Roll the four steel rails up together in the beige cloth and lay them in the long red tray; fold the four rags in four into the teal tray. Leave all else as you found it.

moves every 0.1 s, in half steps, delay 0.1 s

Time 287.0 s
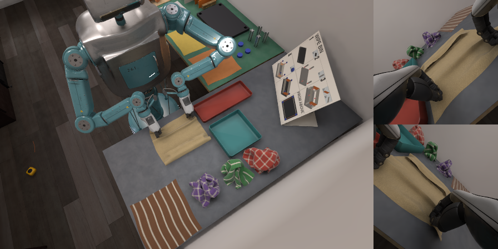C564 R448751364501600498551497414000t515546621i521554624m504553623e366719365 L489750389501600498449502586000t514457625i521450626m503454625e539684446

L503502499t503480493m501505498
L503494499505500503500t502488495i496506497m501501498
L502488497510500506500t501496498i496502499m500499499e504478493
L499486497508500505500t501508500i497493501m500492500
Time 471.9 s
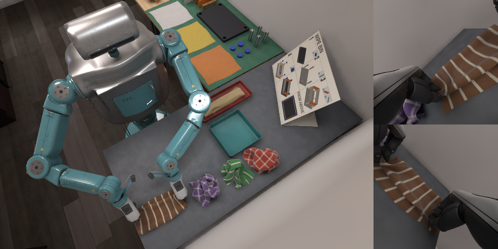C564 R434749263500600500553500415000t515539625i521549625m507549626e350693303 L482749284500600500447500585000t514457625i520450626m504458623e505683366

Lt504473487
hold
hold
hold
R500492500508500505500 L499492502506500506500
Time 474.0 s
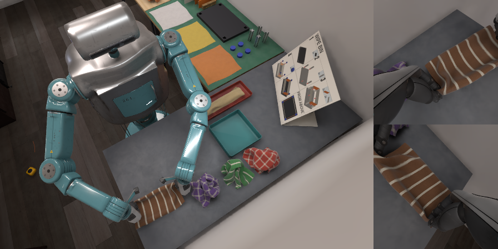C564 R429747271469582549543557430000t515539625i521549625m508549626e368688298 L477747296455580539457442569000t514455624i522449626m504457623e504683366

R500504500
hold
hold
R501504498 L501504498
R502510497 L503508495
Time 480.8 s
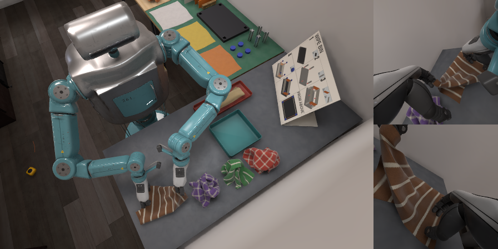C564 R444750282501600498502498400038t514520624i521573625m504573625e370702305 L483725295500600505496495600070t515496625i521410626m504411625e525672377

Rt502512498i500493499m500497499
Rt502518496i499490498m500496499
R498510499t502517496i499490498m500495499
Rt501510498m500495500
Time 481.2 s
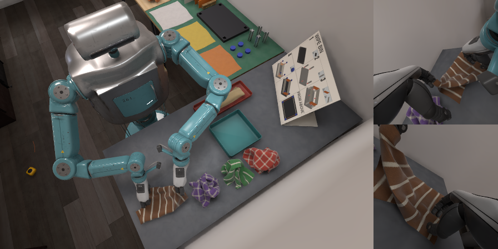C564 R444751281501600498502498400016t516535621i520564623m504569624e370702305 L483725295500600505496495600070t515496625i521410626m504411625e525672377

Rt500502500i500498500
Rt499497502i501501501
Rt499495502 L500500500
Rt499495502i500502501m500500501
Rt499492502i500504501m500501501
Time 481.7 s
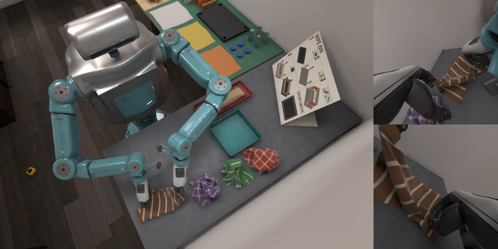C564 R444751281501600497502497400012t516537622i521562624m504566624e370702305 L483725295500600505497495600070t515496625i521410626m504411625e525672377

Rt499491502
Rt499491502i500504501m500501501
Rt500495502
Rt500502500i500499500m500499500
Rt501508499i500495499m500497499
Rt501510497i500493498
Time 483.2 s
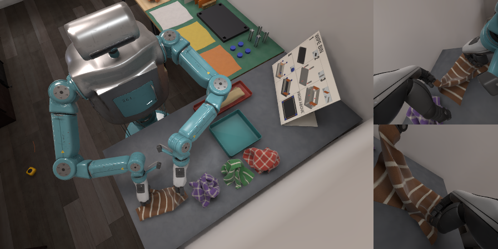C564 R444751281501600497502497400000t516545621i521558624m504556623e370702305 L483725295500600505496495600070t515496625i521410626m504411625e525672377

Rt501515494
Ri500488496
Rm501497499
Rt502515493i499487495
Rt502516493i499487495m500496499
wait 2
Ri499486495
hold
Rt501517492i498486495
Rm501496499
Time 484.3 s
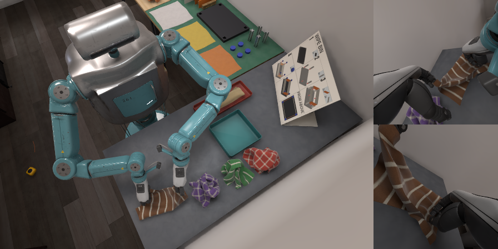C564 R444751281501600497502497400000t517545622i522557624m504555623e370702305 L483725295500600505496495600070t515496625i521410626m504411625e525672377

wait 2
Ri499486495m500496498
R497506501
R498498499502498501500e499490494 L501502498498494499500
R498490496i500485494 L501502498496490500500
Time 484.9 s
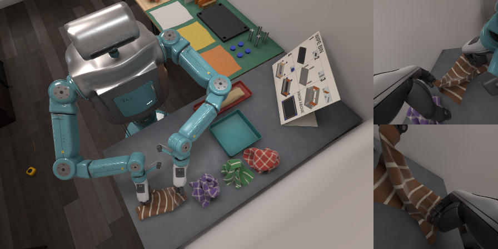C564 R444751281501600497502497400000t515545622i520557624m504554623e369701304 L483725295500600505496495600070t515496625i521410626m504411625e525672377

R499482494502496501500 L501502498496488500500
R500478493t502518492 L501502498496486500500
R502476489500496500500 L499504497496486500500
R502476485500494500500t502518492 L499504497496488500500
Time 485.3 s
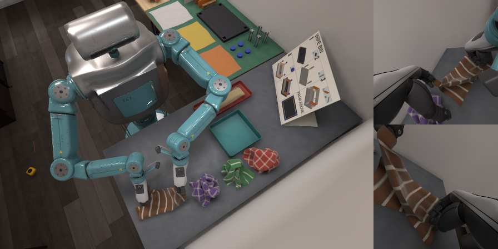C564 R444747280500600498504498400000t516545622i522556624m504554623e369699303 L483725294500600501486499599070t515496625i521411626m504411625e524673377

R503474480502490501500 L502502497498488499500e494496494
R504472474502488501500 L500502496500486500500
R505472470501486498500m500496498 L501504494500486500500
R506472468501486498500t502518491 L501506494500486500500
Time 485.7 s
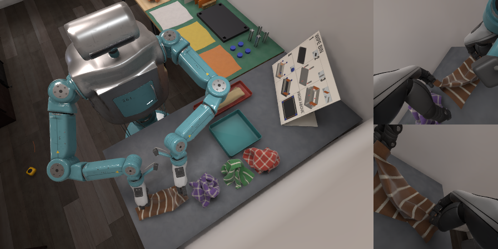C564 R445741275500600499512499401000t516545622i522557625m504554623e367695301 L483726293500600500477500597070t515496625i521411626m504411625e523673375

R506470468500484500500 L500504493500486500500
R506470468502484501500 L501502491500486500500
R505474465502484501500 L503504492500486500500
R506478464500484500500 L500504493500486500500
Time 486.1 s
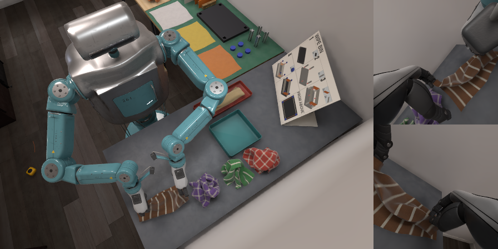C564 R446736270500600500522500402000t516545622i522557625m504554623e367691299 L484727292500600500468500595070t515496625i521411626m504411625e521674374

R507484462501484498500 L500504493499486497500
R508486460501484498500 L500504493499486497500
R508490458498484499500 L499506494500486500500
R508492458498482499500 L500506496500486500500
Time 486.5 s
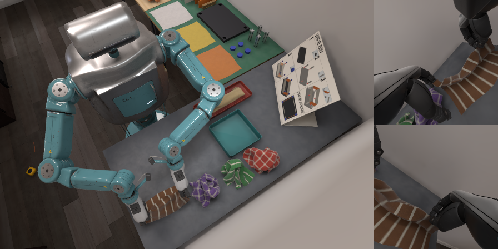C564 R447731260500600500535500406000t516545622i522557625m504554623e366688298 L484728290500600500457500590070t515496625i521411626m504411625e517675371

R509496459500482500500e506484494 L500506496500488500500
R508498460500484500500 L499506494500488500500
R509502463498486499500 L500506496500490500500
R508508468500490500500 L500506500500494500500
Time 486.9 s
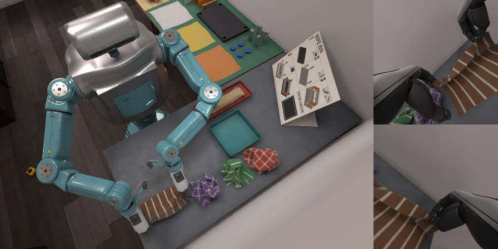C564 R449731251500600500547500411000t516545622i522557625m504554623e368685297 L484729289500600500448500586070t515496625i521411626m504411625e514675370

R508514472500492500500 L501508503
R508520476498494499500 L500508504
R508522476498496499500 L500508504i499500499
R505520477500496500500 L501508506
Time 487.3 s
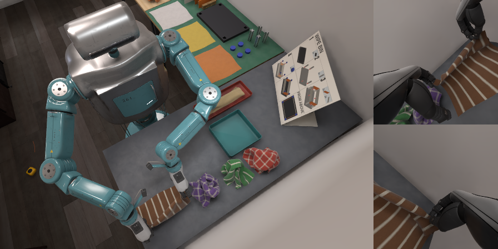C564 R451734246500600500552500414000t516545622i522557625m504554623e372686297 L483731290500600500447500585071t515496625i522410626m504411625e514676370

R503512488
R500504496 Li498502500
hold
Li498503500m501499500
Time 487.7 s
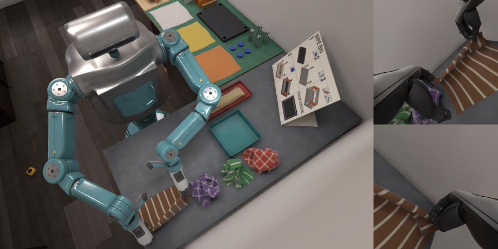C564 R452736243500600500553500415000t516545622i522556625m504554623e373686297 L484731290500600500447500585071t515496625i522409625m504411625e515677370

Li498504501
Li497504501m502499500
Li497505501
R494500506507500504500 L497504505502500501500i497505500
R488500516517500511500 L494506513505500503500
R485498524524500515500 L493508519505500503500m501498500e506496501
R484498525524500518500 L492508521505498503500
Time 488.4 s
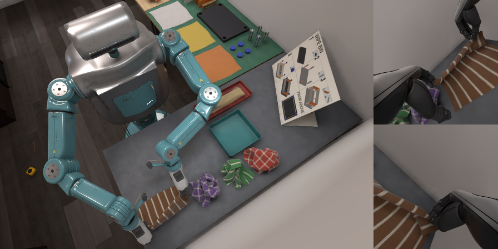C564 R449736247494599510553512416000t516545622i522556625m504554623e375685297 L482733292499600502448497585070t515496625i522411626m504411625e515677370

R483500527524500518500 L493508519507498504500
R484500525525500516500 L493508519507500504500
R484502525524500515500 L493512519505500503500i497503500
R486504527522500514500 L491514518
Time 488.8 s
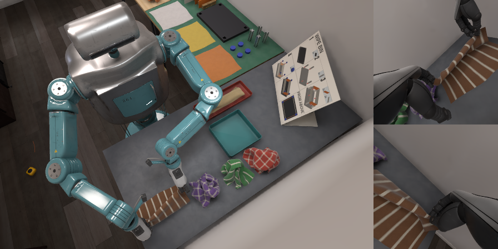C564 R446736253483595528550532420000t516546622i522557625m504554623e379683296 L480735297496600506447492585070t515496625i521411625m504411625e516678371

R484508525520500513500 L491516518502500501500m501497500
R484510525520500513500 L493518519
R485512528519500514500 L493518519
R486512527519500514500 L493518519
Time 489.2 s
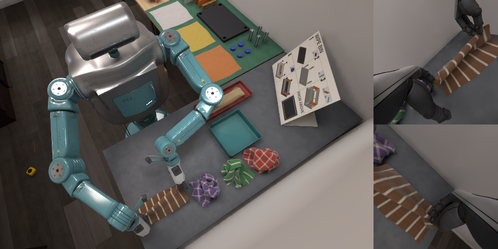C564 R443738258476589540547546425000t516546622i522557625m504554623e381683297 L479738300495600507448491585070t515496625i521411625m504411625e517679372

R484512525519500512500 L493518519
R484512525519500512500 L494518517
R487508518514498508500 L494512513i499503500
L499506506
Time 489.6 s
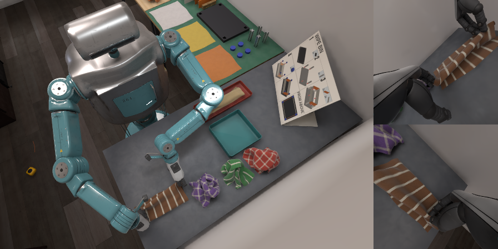C564 R439740265468579552542561433000t516546622i522557625m504554623e385683297 L477742304495600507447492585070t515496625i521411625m504410625e518682374

R499500502
Li498502500
hold
hold
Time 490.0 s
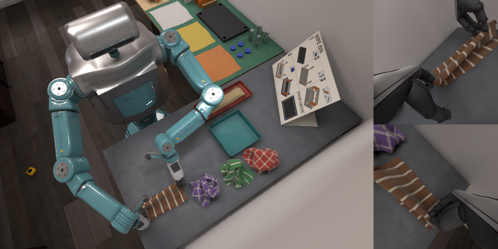C564 R439740265468579552542561433000t516546622i522557625m504554623e385683297 L477742304495600507447491585070t515496625i521411625m504410625e518682374

hold
L500500500
R497500501
R493502507 L498502503
R490504513e479498496 L496504507i499501500m502498500
R488502516 L496506510
R489502514 L497506508
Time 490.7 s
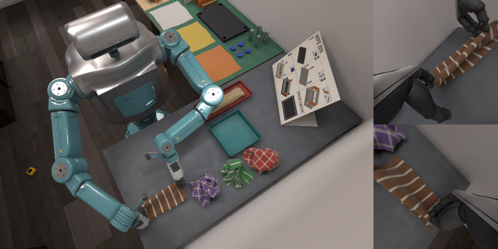C564 R438740266468579552542561433000t516546622i522557625m504554623e382684297 L477742305495600507448491585070t515496625i521411625m504410625e518683374

R491506511 L500508507m501499500
R494510506 L501510506i498501500
R496514502 L502512504
R499516497 L502514501
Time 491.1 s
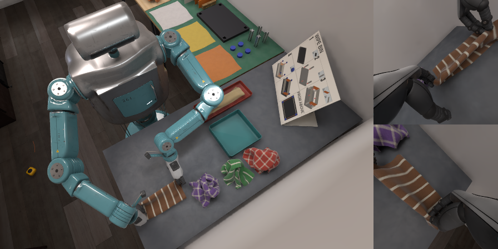C564 R436742269468579552542561433000t516546622i522557625m504554623e379685297 L476744306495600507448491585071t515496625i522411625m505410625e518684375

R501516494 L503514502m500499500
R504514490497500498500 L504512500i497502500
R506510487495500497500 L506508499
R507508485493500496500 L505506496i497502500
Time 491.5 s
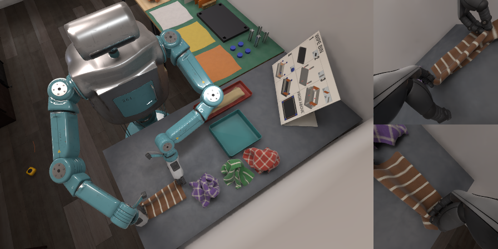C564 R436745268468580551543560433000t516546622i522557625m504554623e380686297 L476746307495600507448491585071t515496625i522410625m504410625e518685375

R507506485492500495500 L508504495m501499500
R508506484492500495500 L508504495
R508506484492500495500 L507504497
R508506484490500494500 L505502496m502499500
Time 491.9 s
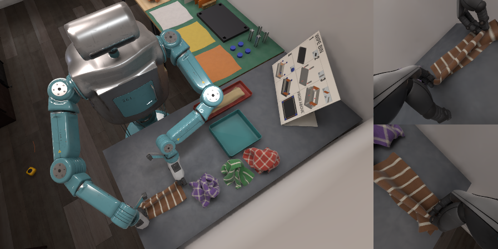C564 R439746264471584547545555429000t516546622i522557625m504554623e380686298 L477748306495600507448491585071t515496625i521410625m503410625e518686375

R505504484485500493500 L505500496
R505504484484500492500 L505500496
R505504484485500490500 L505500496
R506502483485500490500 L505500496i496503500
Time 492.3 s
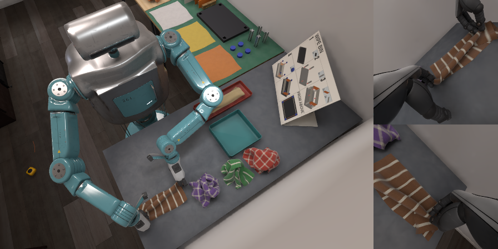C564 R440747262475589539547546425000t516546622i522557625m504554623e378687298 L478748305495600507448491585071t515496625i522410625m504410625e518686375

R506502483485502490500 L505500496
R504504486486500492500 L506500499m502499500
R501502491 Li496504500
hold
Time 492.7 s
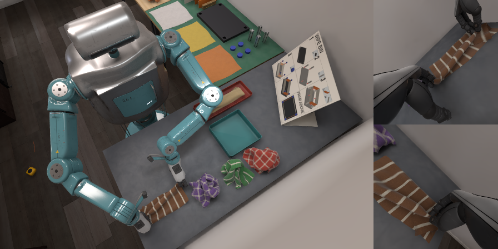C564 R442748258482594529550534421000t516546622i522557625m504554623e375688298 L478748304495600507448491585071t515496625i522409625m504411625e518686375

hold
R497504498488502493500 L501504498499498497500i496505500m503498500
R496506500476502485500 L499506497498498496500e494496494
R492508505473500483500 L497508498
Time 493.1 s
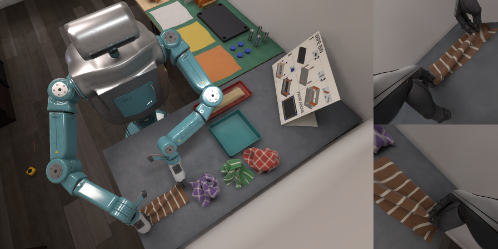C564 R443749258486596524551528418000t516546622i522557625m504554623e370690299 L478748304496600507448492585070t515496625i522410625m504411625e517686375

R491506506476500485500 L494506501497498498500i496505500
R485506517483500489500 L489506514
R479504527492500495500 L481504526i496505500
R474502534497500498500 L479502534m502497500
